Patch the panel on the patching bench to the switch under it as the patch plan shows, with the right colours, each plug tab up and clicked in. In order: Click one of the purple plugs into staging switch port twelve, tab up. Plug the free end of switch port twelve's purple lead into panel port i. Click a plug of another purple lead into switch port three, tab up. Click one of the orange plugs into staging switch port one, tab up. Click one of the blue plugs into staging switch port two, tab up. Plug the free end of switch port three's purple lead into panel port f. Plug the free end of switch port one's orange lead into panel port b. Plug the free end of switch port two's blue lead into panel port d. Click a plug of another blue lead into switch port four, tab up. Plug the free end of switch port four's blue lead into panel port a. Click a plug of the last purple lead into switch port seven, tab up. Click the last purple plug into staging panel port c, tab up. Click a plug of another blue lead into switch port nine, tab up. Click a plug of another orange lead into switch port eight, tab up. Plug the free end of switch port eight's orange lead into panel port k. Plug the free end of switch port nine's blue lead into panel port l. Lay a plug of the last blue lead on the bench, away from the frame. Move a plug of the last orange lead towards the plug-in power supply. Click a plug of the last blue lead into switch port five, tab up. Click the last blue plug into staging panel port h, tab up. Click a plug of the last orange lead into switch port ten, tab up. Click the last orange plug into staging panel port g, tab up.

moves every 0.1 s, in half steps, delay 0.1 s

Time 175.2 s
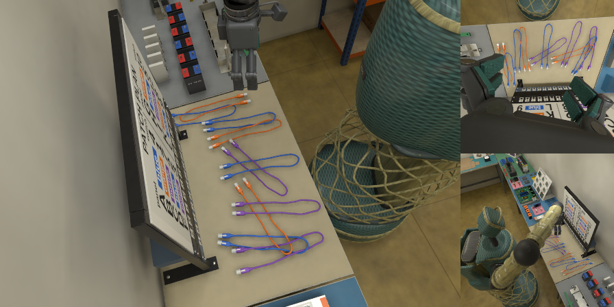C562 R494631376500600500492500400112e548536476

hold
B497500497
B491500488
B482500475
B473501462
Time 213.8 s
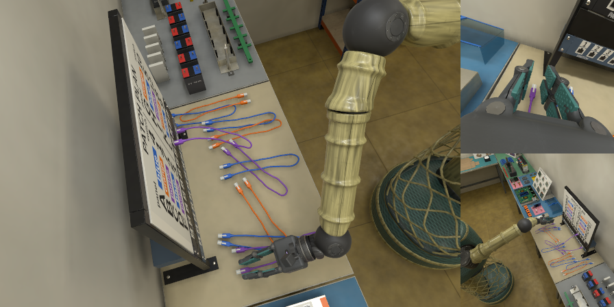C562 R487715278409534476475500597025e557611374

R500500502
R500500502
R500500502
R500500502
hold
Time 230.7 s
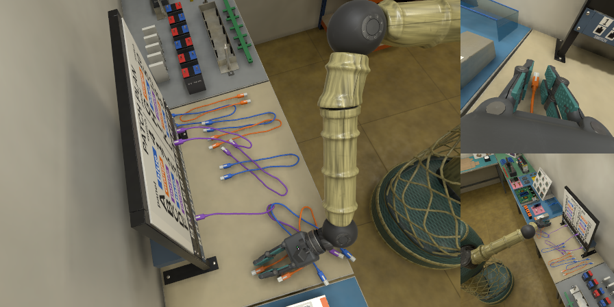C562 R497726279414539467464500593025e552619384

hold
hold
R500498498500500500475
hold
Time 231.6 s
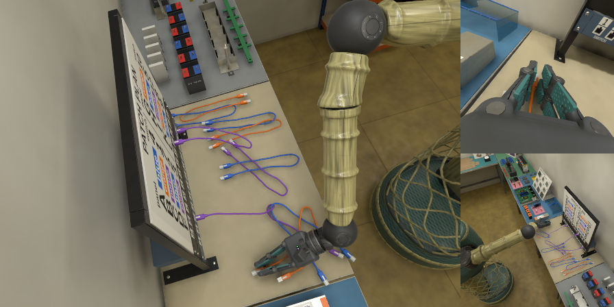C562 R497725279414539467464500593013e552619384

hold
R500492500
R502480500
R502456504500500502500
R504432508500502504500
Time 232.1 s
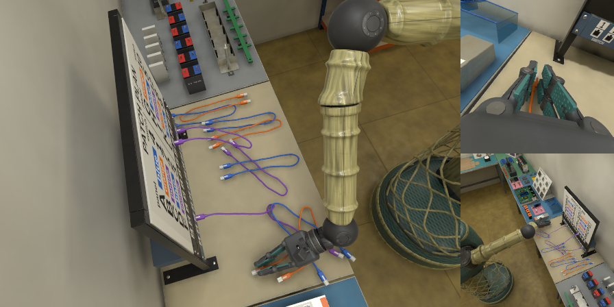C562 R497721280414539467464500593013e553616385

R504406510498502504500e514434526
R502390510498502504500e520422528
R496392516498504504500e520426534
R484408528e516442542
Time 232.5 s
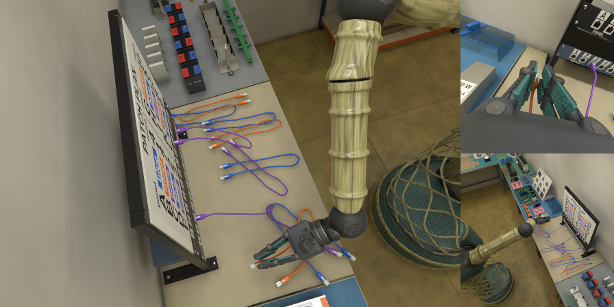C562 R497702282413536467465500594013e555605390

R458442552498502504500e506466560
R436474576498502504500
R424500584498504504500
R422510574498506504500
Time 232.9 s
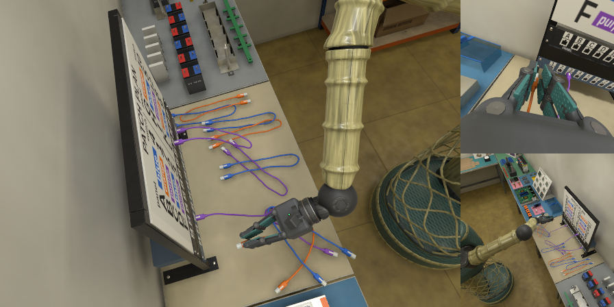C562 R485692297411533469468500595013e556598406

R434522538500508504500
R444532504500510504500e488532472
R452538484500510502500
R460534478
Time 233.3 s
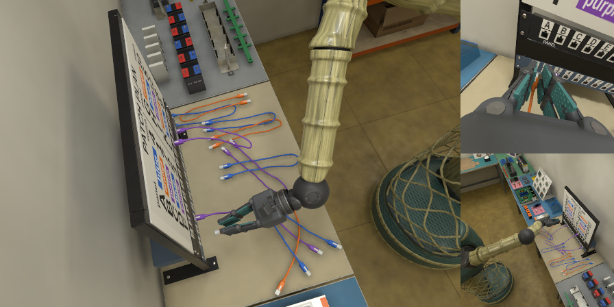C562 R472698301408531475474500596013e554605404

R472524482
R484514488
hold
R500502494
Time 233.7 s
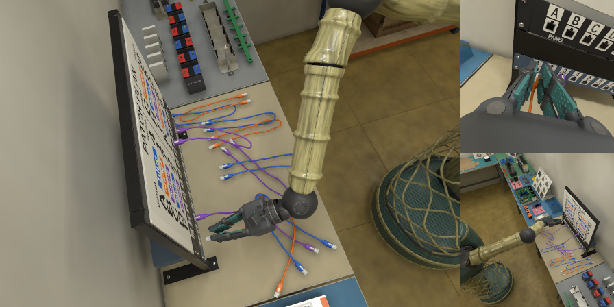C562 R468702298408531476474500597013e553609400

hold
hold
hold
hold
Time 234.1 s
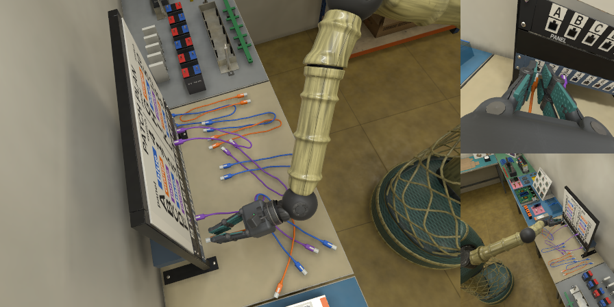C562 R468702298408531475474500597013e552609400

hold
hold
hold
R496498500500500498500
R490496500
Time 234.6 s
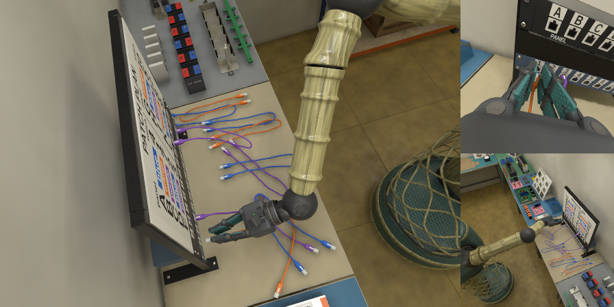C562 R468702298408531475474500597013e552609400

R490496498502500498500
R492498498
R492498496
R490500496
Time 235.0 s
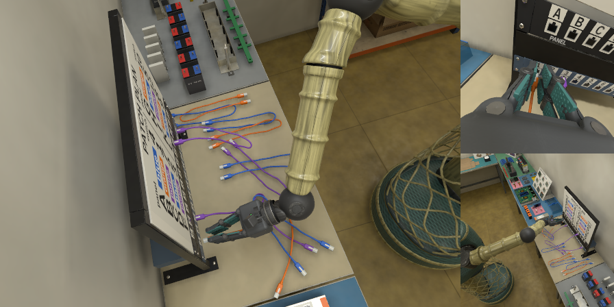C562 R466702298409533476474500597013e553609400

R488500496
R488500496
R488498496
R484498496498500502500
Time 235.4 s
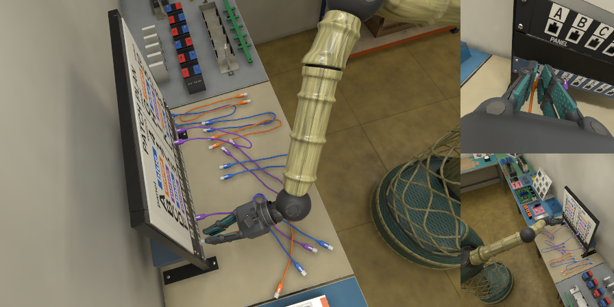C562 R464702297409533476474499597013e552610399

R484498496
hold
hold
R496500498
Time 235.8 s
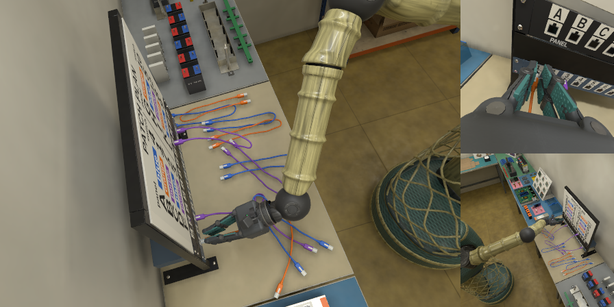C562 R464702297409535476474500597013e553609399

R506500502
R510500502
R510498502
hold
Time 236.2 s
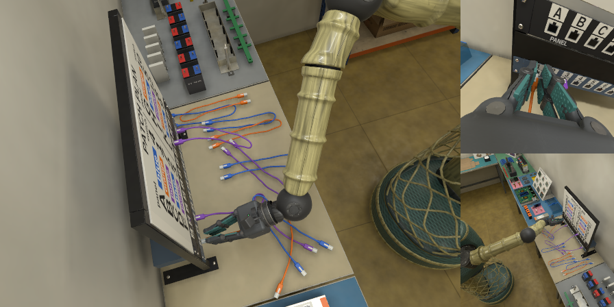C562 R465702297409532475474500597013e552610400

R502500502
hold
hold
R502498498
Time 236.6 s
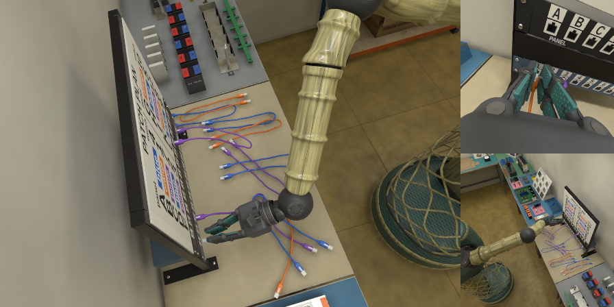C562 R465702298409532475474500597013e552610400

hold
hold
R500500500
R500498498500500498500
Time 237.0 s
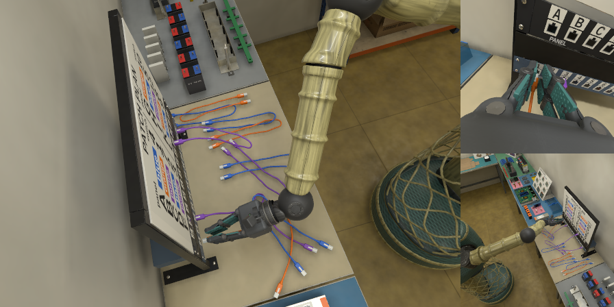C562 R466702297409532475474500597013e552609400

R500494496502500496500
R500492496
R498496498
R494498498
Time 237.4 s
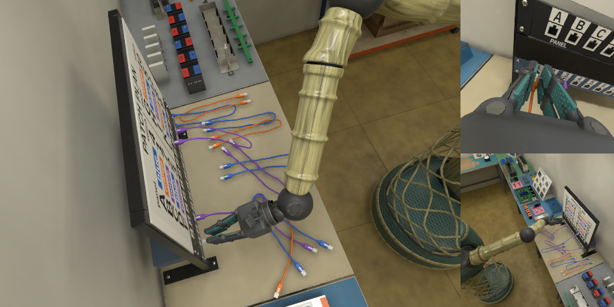C562 R465701297409534476474500597013e553608399

R490500496
R490498496
R490498496e502498492
R492498496
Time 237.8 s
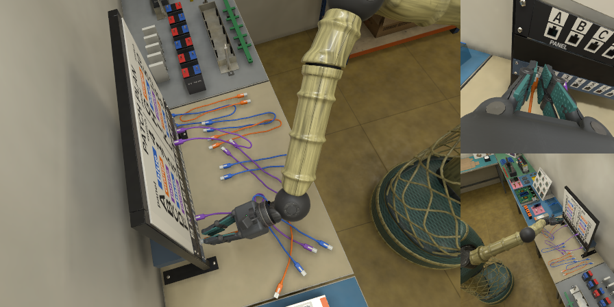C562 R463701297409535476474500597013e553609398

hold
hold
R484500494
R474502490
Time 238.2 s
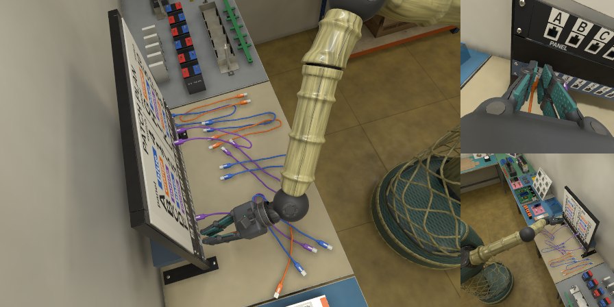C562 R462701296409535476474500597013e553609398

R474502490
R476504492
hold
hold
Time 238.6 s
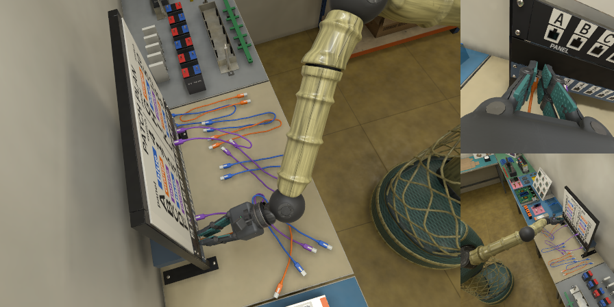C562 R461701296410536476474499597013e553609397

hold
R492502496
R502500498
R504500500
hold
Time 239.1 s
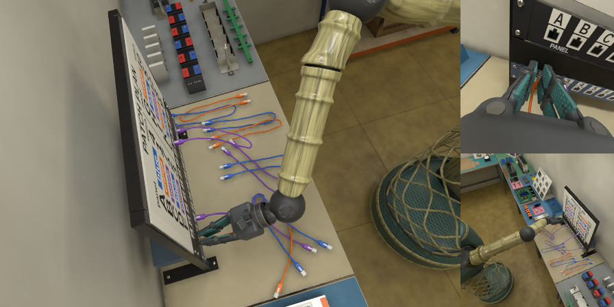C562 R461701296409535476474500597013e553609397

R502498500
hold
hold
hold
R502498500500500500512
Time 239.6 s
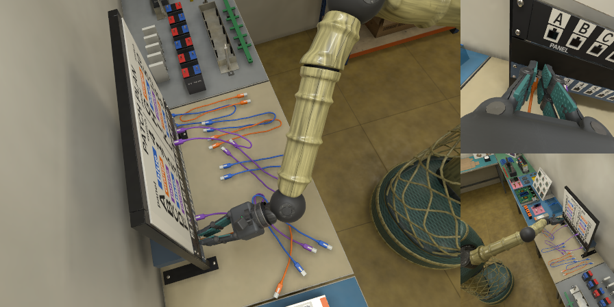C562 R461701296409534476474500597013e553610398

hold
hold
hold
hold
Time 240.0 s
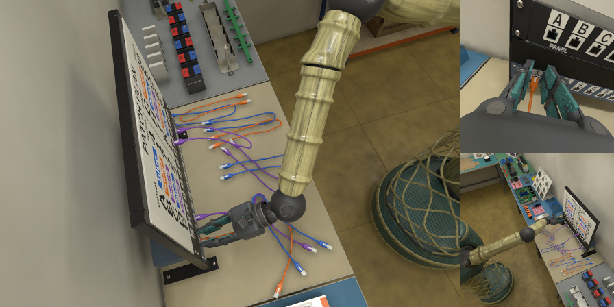C562 R461701296409534476474500597025e553609398

R502500498
hold
hold
hold
R508494502
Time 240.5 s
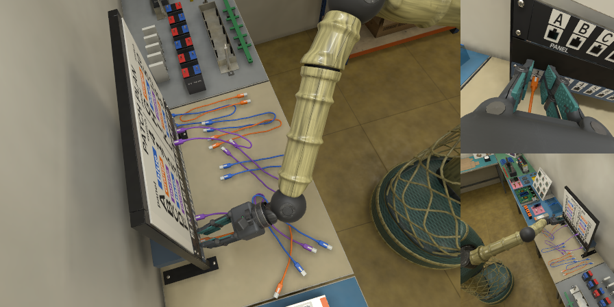C562 R461701296409534476474500597025e553609398

R516486504
R528476508
R534474510500498500500
R530484506500492500500
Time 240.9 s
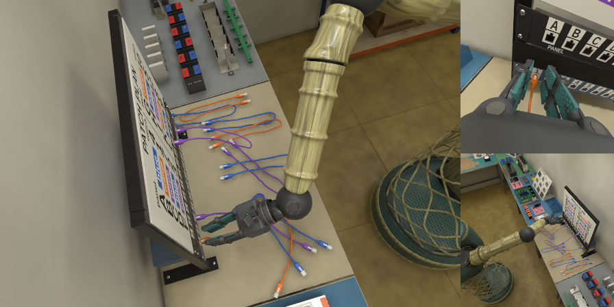C562 R466698297409534475474500597025e553607400

R524498502500484500500
R528506498500472500500e498498548
R538506498500460500500e496504570
R548506498498450500500e494516588
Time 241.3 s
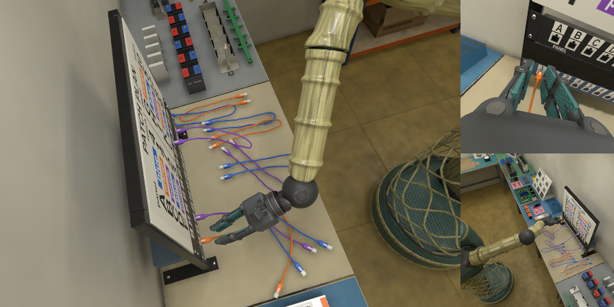C562 R472697297414534462459500591025e554605407

R550510498498448500500e494532598
R548514496500446500500e492550596
R548516492500446498500
R548516492498446498500
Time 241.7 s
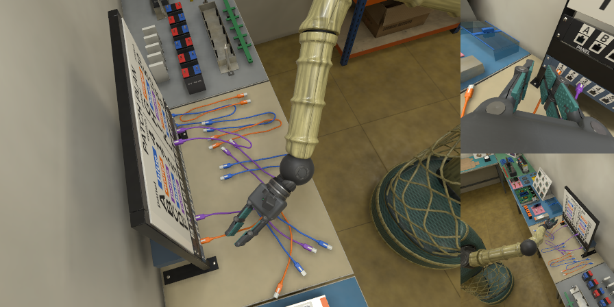C562 R483700296437535430425500567025e552613430

R546516494498448500500
R538514498500454500500
R530510496500462500500
R528508494498466500500
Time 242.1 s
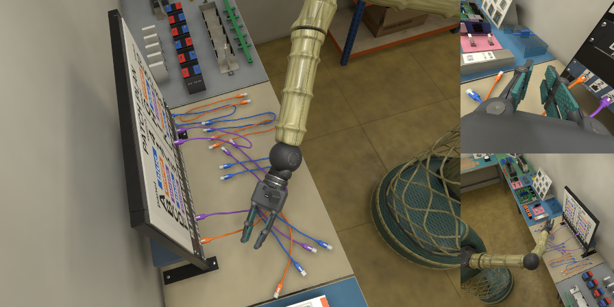C562 R491703295461535415409500542025e552628443

R528510494498468500500
R524512496498468500500
R524510494498468500500
R528512492500464500500
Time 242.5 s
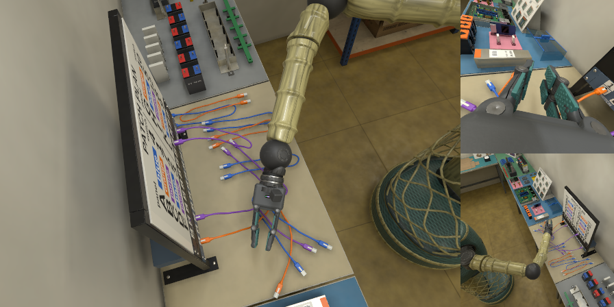C562 R497705293482535408402500520025e553650452

R538514488500456500500
R544518484498450500500
R546518482498448500500
R546518482498448500500
